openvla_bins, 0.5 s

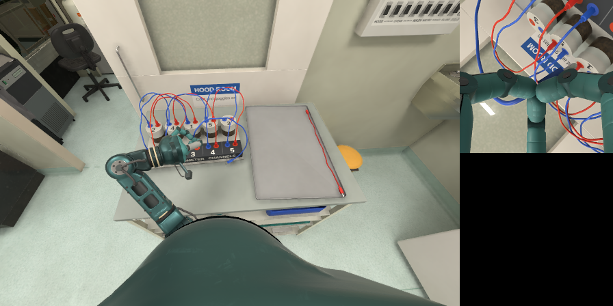R -130 -49 620, 41 -37 83, -90 -2 44, 3, tips 0 -9 137, 8 5 131, -10 6 137. Base. Head -8 54. Camera 1570, 0 -58 -81

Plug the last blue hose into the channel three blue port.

91 118 214 123 138 112 0 128 128 128 128 128 128 128 128 128 128 128 128 128 128
